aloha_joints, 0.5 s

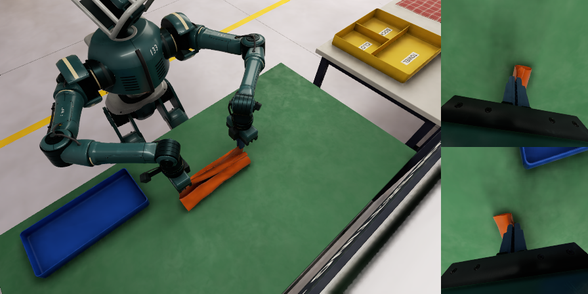R joints 98 28 -94 79 -82 91 -38, 534 -132 943, 0 1 -100, -100 1 0, 3. L joints 98 27 -92 79 -84 93 -39, 533 134 950, 0 1 -100, 100 -1 0, 2. Torso joints 329. Base. Camera 944 -257 1755, -46 33 -82, 61 79 -2
[1.703, 0.480, -1.607, 1.378, -1.462, 1.626, -0.683, 0.02, 1.713, 0.480, -1.644, 1.376, -1.439, 1.586, -0.669, 0.02, 0.329, 0.000, 0.000, 0.000]

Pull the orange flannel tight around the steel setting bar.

[1.640, 0.345, -1.629, 1.072, -1.509, 1.579, -0.856, 0.00, 1.656, 0.362, -1.657, 1.105, -1.471, 1.553, -0.822, 0.00, 0.329, 0.000, 0.000, 0.000]
